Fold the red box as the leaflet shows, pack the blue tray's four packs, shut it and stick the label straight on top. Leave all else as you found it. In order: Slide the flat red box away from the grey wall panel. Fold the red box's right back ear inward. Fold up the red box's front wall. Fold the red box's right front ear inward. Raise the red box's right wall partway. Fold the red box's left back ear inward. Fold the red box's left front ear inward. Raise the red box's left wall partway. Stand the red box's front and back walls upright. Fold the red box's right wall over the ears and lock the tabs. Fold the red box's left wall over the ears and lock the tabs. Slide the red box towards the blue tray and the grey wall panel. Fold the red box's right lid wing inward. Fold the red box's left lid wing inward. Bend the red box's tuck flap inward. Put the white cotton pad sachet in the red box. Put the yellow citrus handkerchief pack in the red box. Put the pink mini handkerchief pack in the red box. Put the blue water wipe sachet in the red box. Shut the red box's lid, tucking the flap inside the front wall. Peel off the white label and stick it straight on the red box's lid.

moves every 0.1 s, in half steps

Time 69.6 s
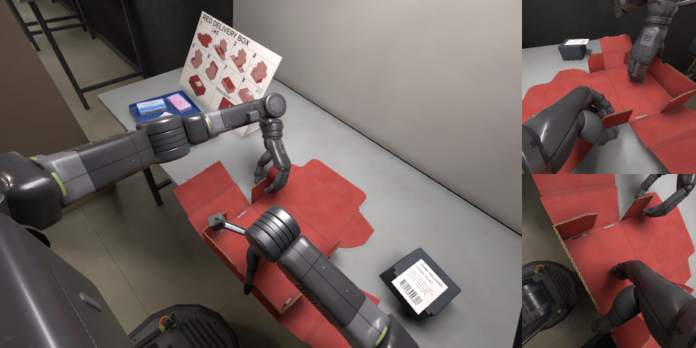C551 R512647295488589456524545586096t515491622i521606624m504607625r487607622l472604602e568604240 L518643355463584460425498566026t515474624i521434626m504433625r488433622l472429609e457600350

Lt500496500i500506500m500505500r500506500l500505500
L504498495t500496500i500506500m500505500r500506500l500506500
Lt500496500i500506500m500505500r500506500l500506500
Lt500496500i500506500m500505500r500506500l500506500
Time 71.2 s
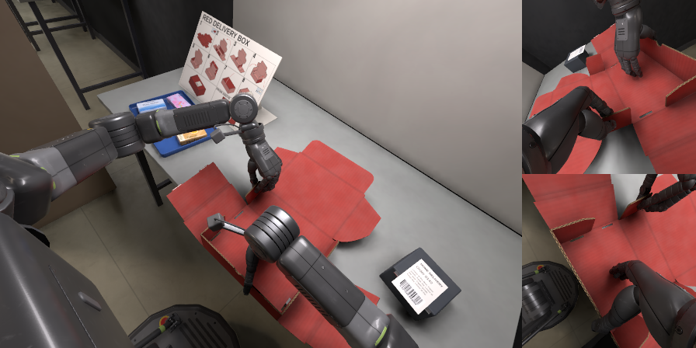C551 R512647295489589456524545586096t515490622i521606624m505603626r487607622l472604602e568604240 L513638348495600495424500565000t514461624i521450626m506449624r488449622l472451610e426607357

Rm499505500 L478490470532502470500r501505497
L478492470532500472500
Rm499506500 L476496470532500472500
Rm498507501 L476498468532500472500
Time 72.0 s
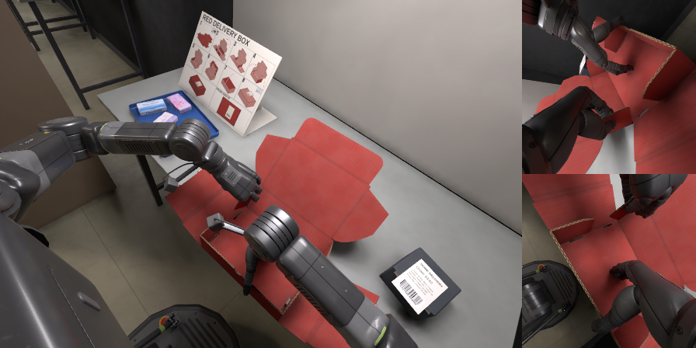C551 R512647295488589456523546586096t515491622i521606624m505603626r487607622l472604602e568604240 L505638340533588535425502566000t514461624i521450626m505449624r488449621l472451610e399611353

Rm498510499 L479514473532500472500
Rm497511499 L479516473532500472500
Rt501501500 L480518475532500470500
Rm497511499 L482520476532500470500
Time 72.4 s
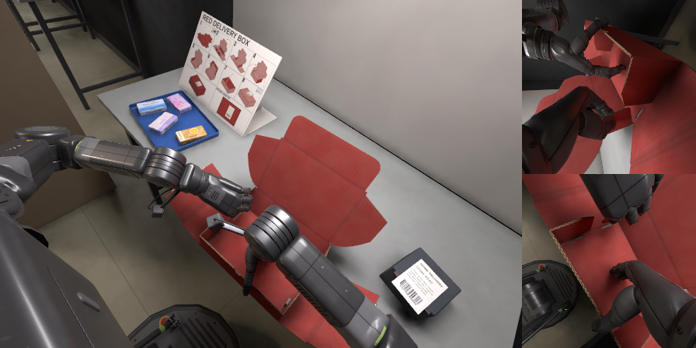C551 R512647295488589455523546586096t515491622i521606624m505604625r487607622l472604602e568604240 L502641336548571551425503566000t514461624i521450625m505449625r488449621l472451610e388614347

Rt501501501m497511499 L484520478531500474500
Rm497512499 L487518481525500478500
L491516487519500485500
L495518490511500491500t507464480r500504498
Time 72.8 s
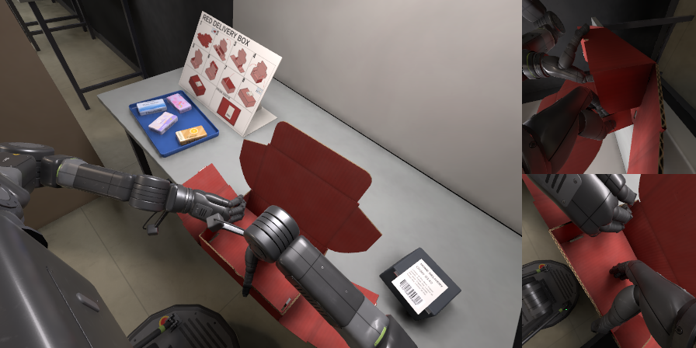C551 R511647294488589455523546586096t515489623i521606624m504605625r487607622l472604602e568605240 L499643333558553562426503567000t514461624i521450625m505449625r488449622l472451610e380620339

L497516495507500496500
Rt501503501m496512499 L501510498
hold
Rm496512498
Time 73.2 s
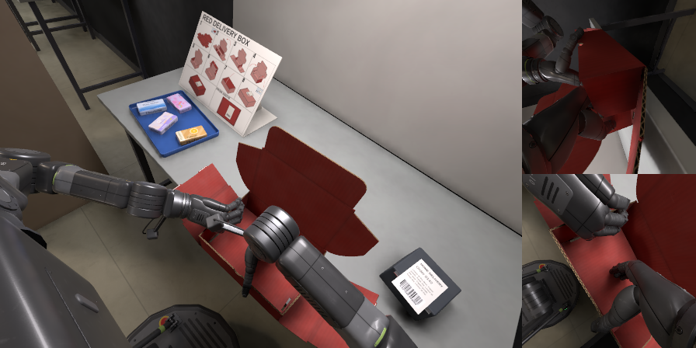C551 R511647294488589455523546586096t516489623i521606624m504606626r487607622l472604602e568604240 L499644332560550563426503567000t514461624i521450625m505449625r488449621l472451610e378621337

Rt500503500
hold
hold
Rm497512498
Rm497513498
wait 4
Rm497513497
hold
Rm497514497
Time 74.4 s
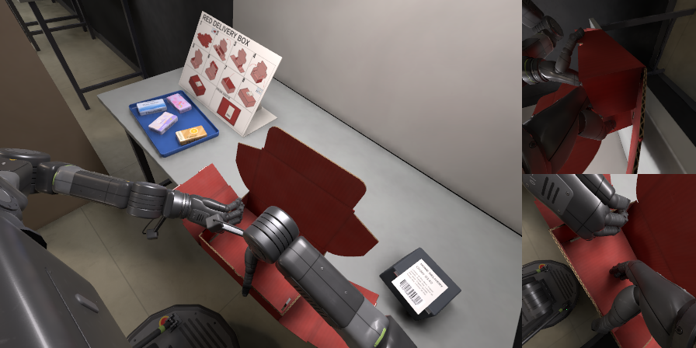C551 R511647294488589455523546586096t516491623i521606624m504606625r487607622l472604602e568605240 L499644332560550563426503567000t514461624i521450625m505449624r488449621l472451610e378621337

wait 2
Li497525487m500508496
hold
L502506501500500500500
Rm497514498 L502508501502500499500
L499512498506500495500
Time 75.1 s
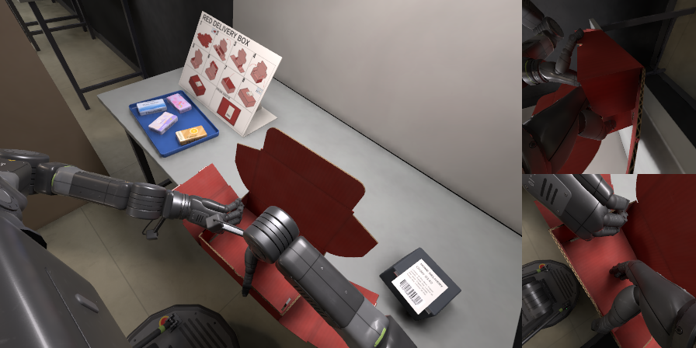C551 R511647294488589455523546586096t516491623i521606624m504606625r487607622l472604602e568605240 L499645332560548564426503568000t514461624i521450626m505449625r488449621l472451610e378621336

L499514498507498496500
L499514496507498496500
L501510498
L500510500502500499500
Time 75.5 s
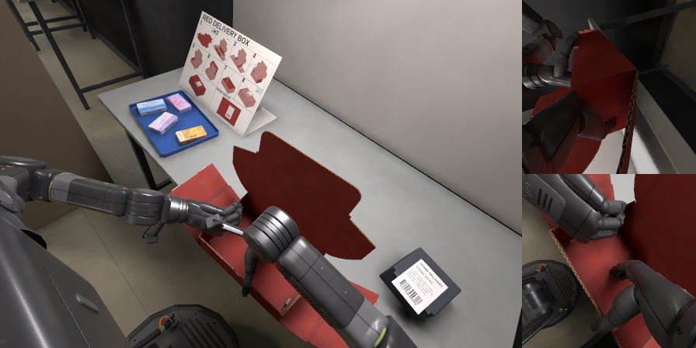C551 R511647294488589455523546586096t516491623i521606624m504606625r487607622l472604602e568605240 L498645332561544565426503567000t515461624i521450626m505449625r488449621l472451610e376623333

hold
hold
hold
hold
Rm497515498
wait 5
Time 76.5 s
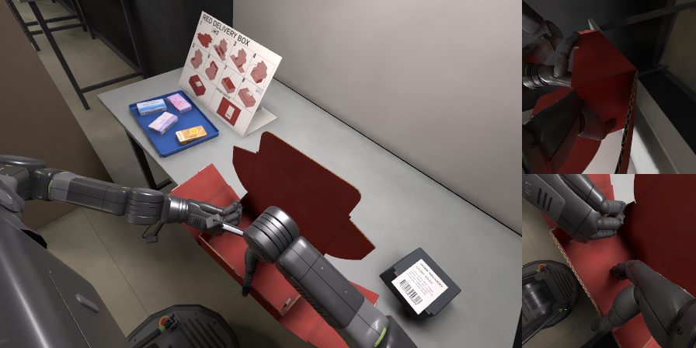C551 R511647294488589455523546586096t516491623i521606624m504606625r487607622l472604602e568605240 L498645332562544565426503568000t515461624i521450626m505449625r487449621l472451610e376623333

hold
Rm497516497
hold
hold
hold
hold
Rm497516496
hold
Lt508464480r500503499
hold
hold
Rm497516497
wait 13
Rm497517497
hold
hold
hold
hold
hold
hold
Li496526486r501504499
hold
hold
hold
R503502490t499508504i500493502m499506499r500497500l500498501
R500484487t499507503i500487502m500494500r500492500l500494503
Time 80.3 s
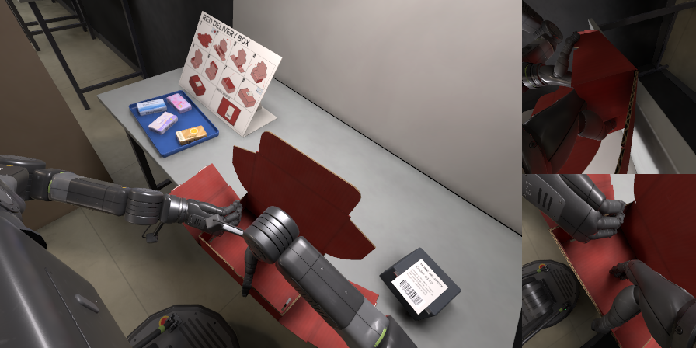C551 R511647294488589455523546586096t515492623i521604624m504608625r487606622l472604603e568604240 L498645332562544565426503568000t515461624i522450626m505449625r487449622l472451610e376623333

R499456489t500505501i500485501m500487500r500488500l500492504
R500430494498498501500t500499500i500489500r500488500e512452516
R507430496506492500500i500490499m500489500r500488500l501496502e522436503
R519444493513484500500i500496500m500488500r500489500l501493503e526446483
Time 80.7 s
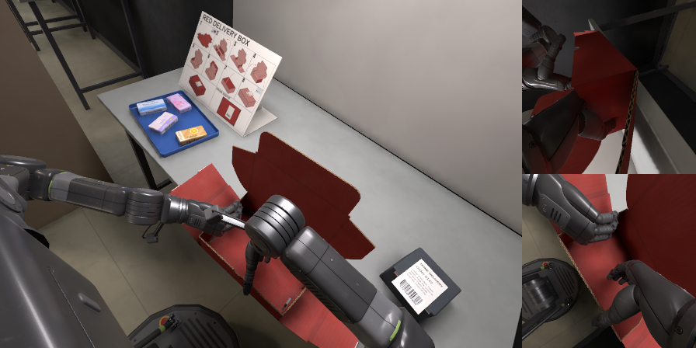C551 R511636292489588454522547586082t515494625i521587625m504594625r488591622l472596606e570597241 L498645332562544565426503568000t515461624i522450626m505449625r487449622l472451610e376623333

R526462491520476498500i500496500m500488500r500495500l500489503e526470462
R533470489524470497500t500517502i500493500m500498500r500497500l500492502
R535476490526468497500t500501500i500498500m500499500r500498500l500498500
R535478490526468497500t500503499m500498500l500499500
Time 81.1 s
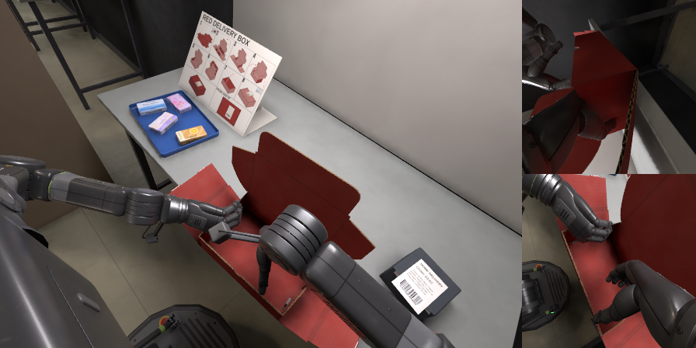C551 R517630291498594467506533594066t515503626i521580625m504586625r488585622l472587609e575592232 L498645331562544565426503568000t515461624i522450626m505449625r487449622l472451610e376623333

R535478490526468497500t500503498e519506431
R535476488526468497500t500507499e516508426
R535478488526468497500t500510500e516504421
R535478490526468496500t500511500i500493499m500496499
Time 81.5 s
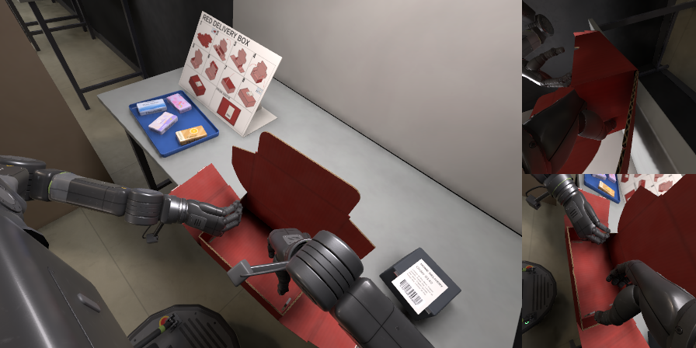C551 R524626290505599484485516598062t515506625i521583625m504583626r488584622l472585609e578593218 L498645331562544565426503568000t515461624i522450626m505449625r487449622l472451610e376623333

R536478490526468496500t501526497i500485498m500492498
R539476489526468497500t500501500i500502500m500501500
R548480481525466495500i500507501
R560484474523466492500m500505501
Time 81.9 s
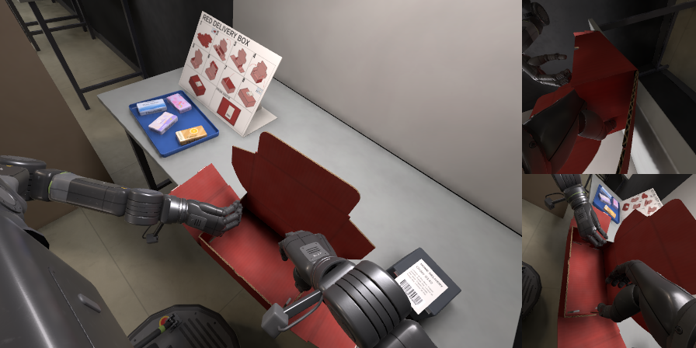C551 R532622288510599503464500593050t515516625i521580625m504581625r488584622l472585609e579591201 L498645331562544565426503568000t515461624i522450626m505449625r487449622l472451610e376623333

R579488466518464489500
R596492458513464485500
R607494451510464482500
R608496449508466480500
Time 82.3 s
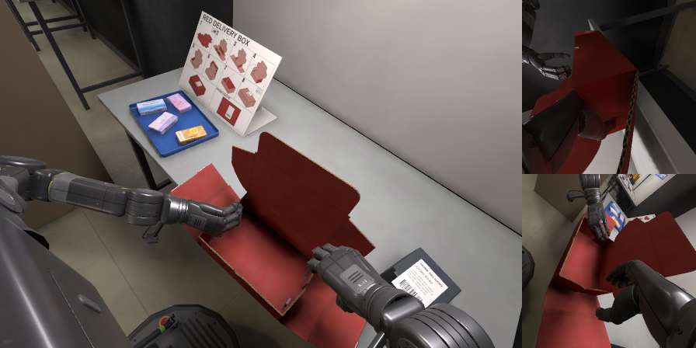C551 R549620280516597517443496582056t515511625i521582626m504583625r488584622l472585609e576586180 L498645331562544565426503568000t515461624i522450626m505449625r487449622l472451610e376623333

R609496450508466480500
R608500447508466481500
R605510444507474485500
R595524443505482489500
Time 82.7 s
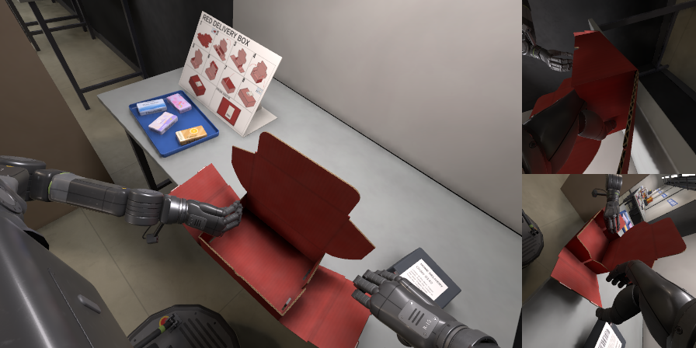C551 R570620270523594526427499568056t515511625i521582626m504583625r488584622l472585609e571582167 L498645331562544565426503568000t515461624i522450626m505449625r487449622l472451610e376623333

R578538449 Lm499507496r501504498
R557548459
R530560476499498498500 Lm500506497
R511566493 Li496527485m501504498
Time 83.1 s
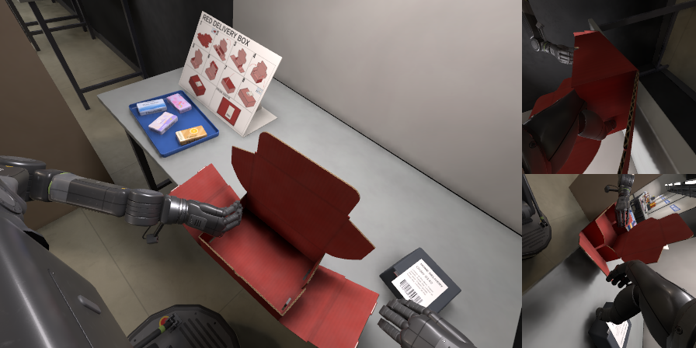C551 R582628261525593529424500565056t515511625i521582626m504583625r488584622l472585609e567580161 L498645331562544565426503568000t515461624i522450626m503449625r488449622l472451610e376623333

R496552507
R485530514
R469504526 Lm500506497
R452488540e513506525
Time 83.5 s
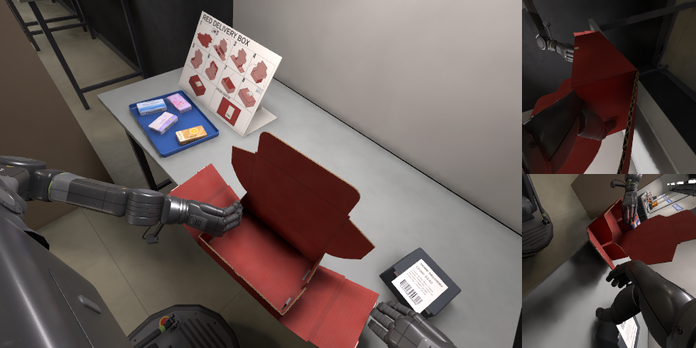C551 R580635262525592528424501565054t515511625i521582626m504577625r488584622l472585609e568582162 L498645331562544565426503568000t515461624i521450626m504449625r488450622l472451610e376623333

R432470557m500506501
R419458567m501511502 Lt507464480m500504498r500502499
R416456569i500503500m501513502
R426454563m501511501
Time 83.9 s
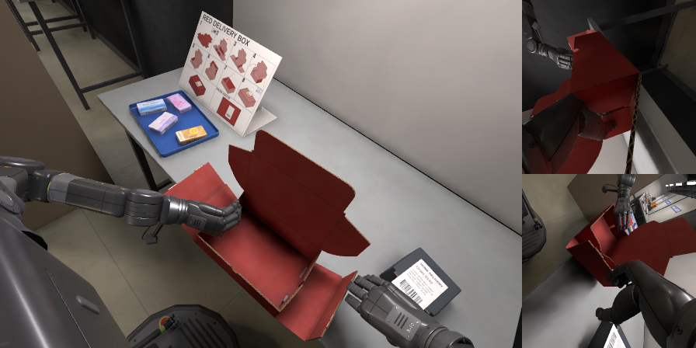C551 R567628274525592529424500565056t515511625i521582626m504582626r488584622l472585609e572584170 L498645331561544566426503567000t515462624i521450626m503450625r488450621l472451610e375623333

R429462560m501507500
R429472560
R431488561
R434504557m500499500
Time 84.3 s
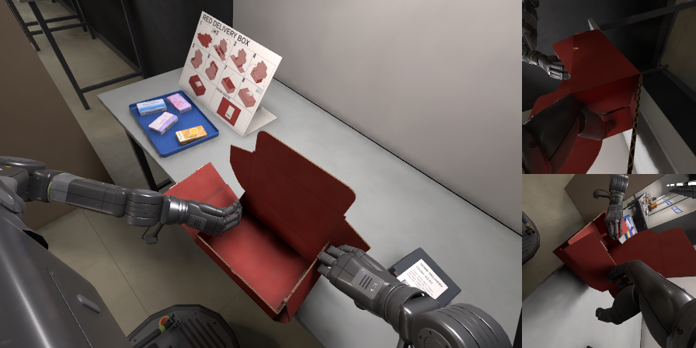C551 R553622285525593528424501565060t515511625i521583626m505588626r488584622l472585609e577589184 L498645331561544566426503567000t515461624i521450626m503450625r487450621l472451610e376623333

R443524550
R449538543m500498500
R461550532m500498500
R474554523502500501500i500501500m499497500e497526522
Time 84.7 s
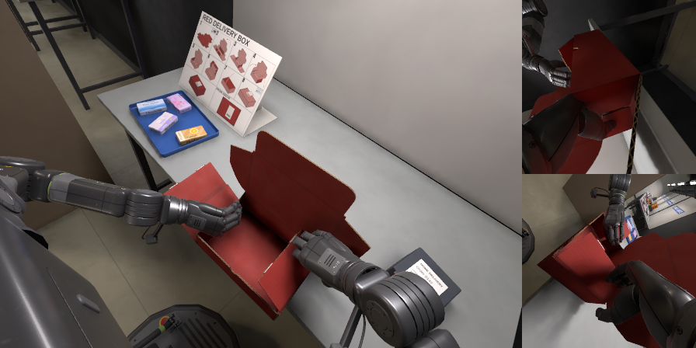C551 R543629294525593528424501565057t515511625i521579625m505586626r488584622l472585609e578594195 L498645331562544565426503567000t515461624i521450626m503450625r487450621l472451610e376623333

R488548513507498498500i500504500
R498538508514496496500i501505500m500498500
R508536502525494493500i501505500
R512542502532492491500
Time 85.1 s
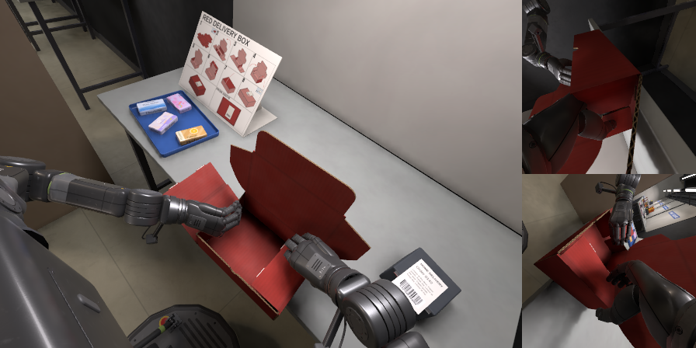C551 R542637296527589537423497563057t515511625i521583625m504583626r488584622l472585609e577598193 L498645331562544565426503567000t515461624i521450626m503449625r487450621l472451610e376623333

R513548498536490490500 Lt506465481i496528484m501504498
R514548496538488491500
R512544493534490492500
R510538495527490494500i500499501
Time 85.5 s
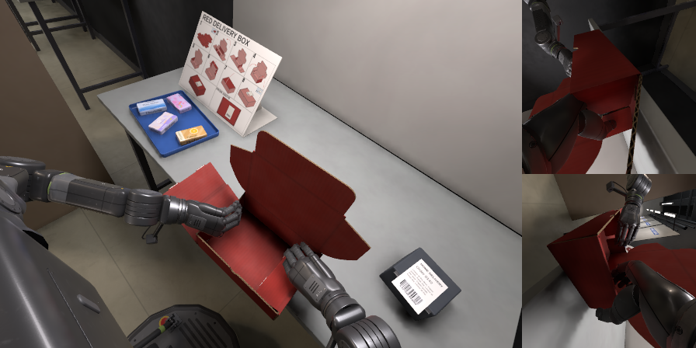C551 R543645296528576559418487556059t515511625i521586625m504583626r488584622l472585609e573601182 L498645331562544565426503567000t515461624i522450626m504449625r487450621l472451610e376623333

R507532496518492497500i501498501
R509532499509494499500i501496501
R509532499i501495500
R509530499
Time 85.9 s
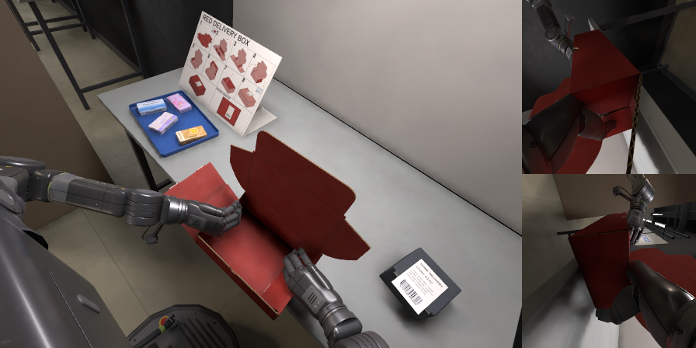C551 R544649296526570567416483551058t515511625i521585626m504583626r488584622l472585609e572601180 L498645331562544565426503567000t515461624i522450626m504449625r487450621l472451610e376623333

R509526499500500500500i500495500
Ri501496500 L503508503
R509524499501500496500i501496500
Ri501497499
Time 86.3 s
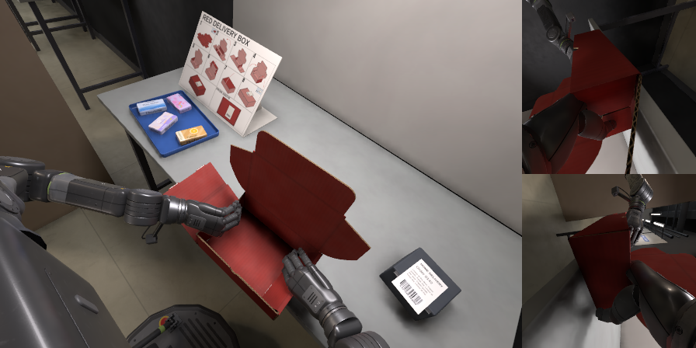C551 R543650296524571566416481551057t515511625i521583626m504583626r488584622l472585609e572601181 L498645331562544565426503567000t515461624i522450626m504449625r487450621l472451610e376623333

hold
Ri500498499
R511518497
R509508497
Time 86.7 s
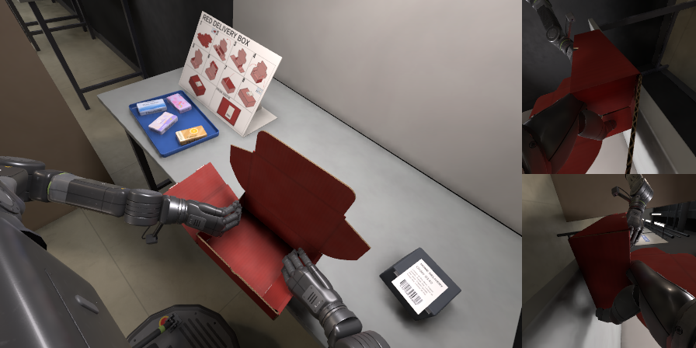C551 R543650296524571566416482551057t515511625i521583625m504583626r488584622l472585609e572601181 L498645331562544565426503567000t515461624i522450626m504449625r487450621l472451610e376623333

R506498500
R499490502502502494500
R497492503
R497502503503502497500i500497501
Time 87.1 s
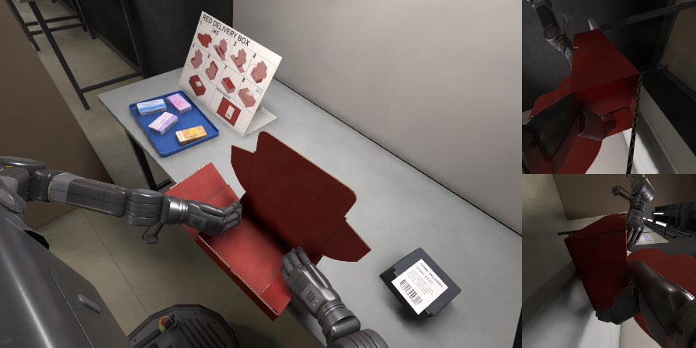C551 R543649296526571565416484552057t515511625i521583625m504583626r488584622l472585609e572602181 L498645331562544565426503568000t515461624i522450626m504449625r487450621l472451610e376623333

R499516502
R502524501
R504524499
R504522499500500500500
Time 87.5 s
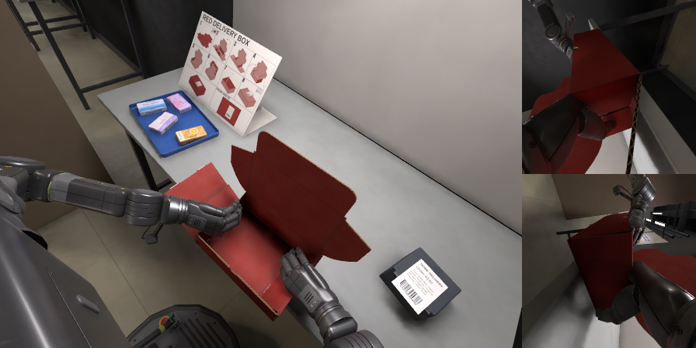C551 R542650296526570566416482552057t515511625i521582626m504583626r488584622l472585609e572603181 L498645331562544565426503568000t515461624i522450626m504449625r487450621l472451610e376623333

hold
hold
hold
Ri501499500 Lt505465481m501505497r500502500
R504518499500502494500t500504500m500495500r500495500l500496500
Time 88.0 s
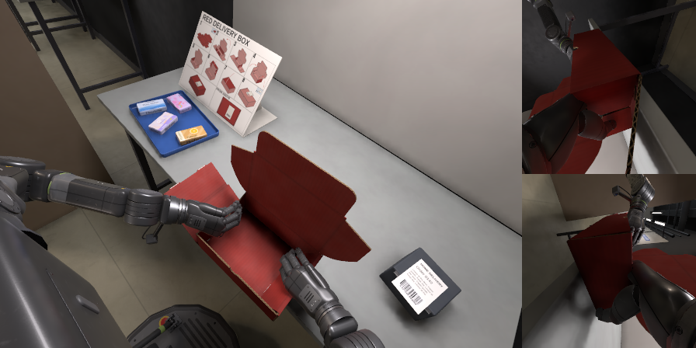C551 R542650296525571565416482552057t515511625i521582626m504583626r488584622l472585609e572603181 L498645331562544565426503568000t515461624i522450626m504449625r487449622l472451610e376623333

R504514501494506492500i500500499
R501510504487512488500t500504500m500494500r500495500l500496500 Lr501504499
R500504506480518483500t500504500m500494500r500495500l500496500
R499496510476524482500t500504500i500499501m500494500r500495500l500496500
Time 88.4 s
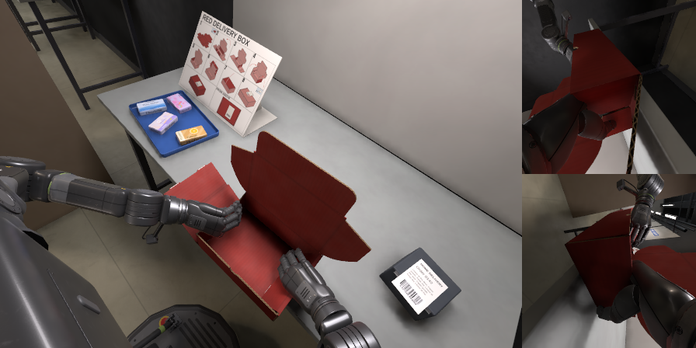C551 R542651296532576557419491558050t515515625i521583625m504577626r488578622l472580610e571608184 L498645331562544565426503568000t515461624i522450626m505449625r487450622l472451610e376623333

R499488510474526482500t500504500m500499500r500495500l500496500
R500488508476524484500t500504499r500495500l500496500
R500488506481518488500t500506499i500497500m500497499r500499500
R500492506487514494500t501521495i500488498m500491497
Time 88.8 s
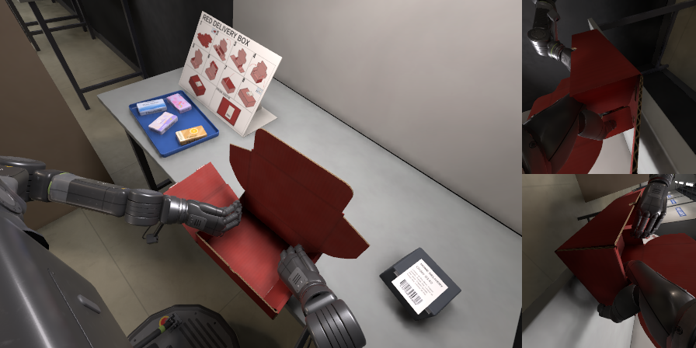C551 R542650296546580539428508569045t515519624i521582626m504576626r488572622l472575610e570613192 L498645332562543566426503567000t515462624i522450626m505450624r488451622l472451610e376623333

R499496504493508496500t503533489i500480496m500486496r500501500
R501498502t503533488i500480496m500486496
R499498502t503527489i500482496m500484496r500499500l500499500
R502498501t503527490i499482496r500495500l500495500
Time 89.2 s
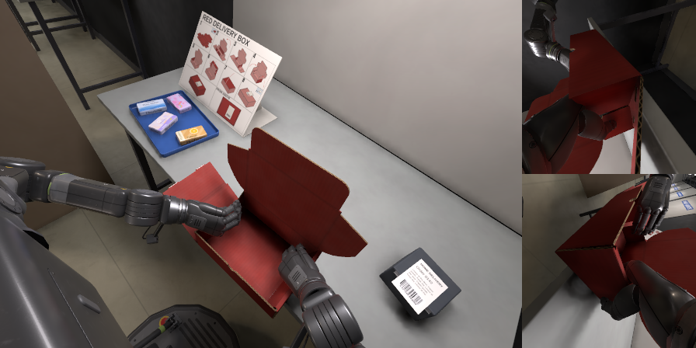C551 R543649296548580536430510571023t516532622i521572624m504570624r488573622l472574610e570614194 L498646332561543566426503567000t515462624i521450626m505450624r488451622l472451610e375624333

R502500501t503527489m500484496r500494500l500494500
R502500501t503529488i499484496m501485496r500493500l500493500
Rt503528487i500486496m501486496r500494500l500494500
R498498501t503528487m501487495r500495500l500495500
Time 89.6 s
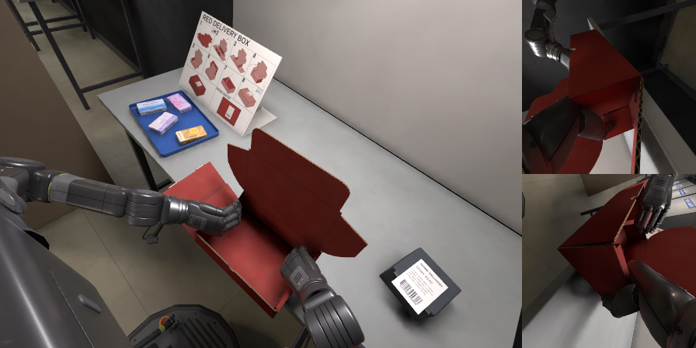C551 R544650295549580534431512572006t516539621i520560623m505560624r488565622l472567610e570613193 L498646332561543566426503567000t515462624i521450626m505450624r488451622l472451610e375624332

R498496501t503527487i500490497m500488495r500495500l500496500
Rm500488495r500496500l500496500
R500496500t502527487i500490497m500487495r500497500
Rt502528486i500489496m500485494r500494498l501497500 Lm500504498
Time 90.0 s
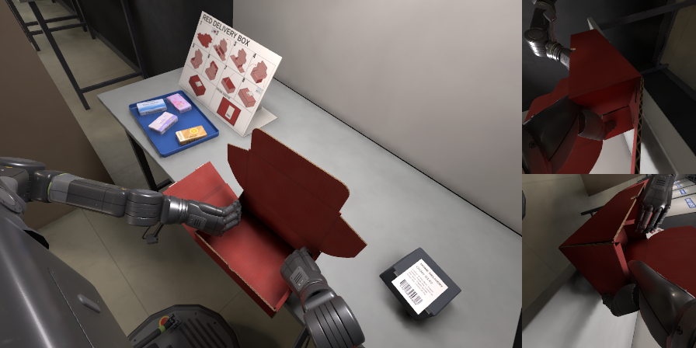C551 R544650295549580534431512572004t516540621i520559623m505560625r488561622l472561610e570613193 L498646332561543566426503567000t515462624i521450626m505450624r488451622l472451610e375624332

R502498501i500488496r501493497
R504498499500500500500i500487495m500484493l500498500
hold
R504498499
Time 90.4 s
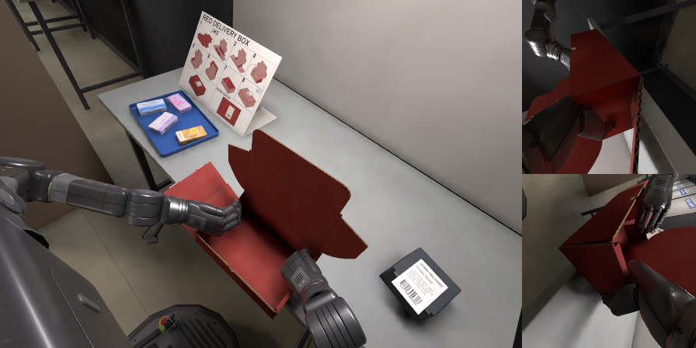C551 R544650295549580534431512571004t516540622i521559623m503559625r488559621l472559610e570613192 L498646332562543566426503567000t515462624i521450626m505450624r488451622l472451610e375624333

Rt503529485i499489496r500496498
hold
hold
R502500501506498500500t501523490i500492497m502489495r500497499
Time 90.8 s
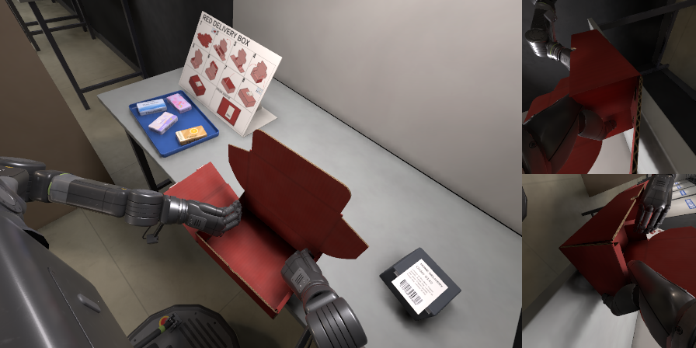C551 R545650295549580535431512571004t516540622i520559624m503559625r488559621l472559610e570612192 L498646332562543566426503567000t515462624i521450626m505450625r488451622l472451610e376624333

R502502499513496498500t500517493i500495498m502490496
R503504497520492498500t499512495i500497499m502491496r500498499 Li496529484m500503499
R501504496522492496500t499510497i500499500
R501508496518494495500t499507498i500499500m500490495
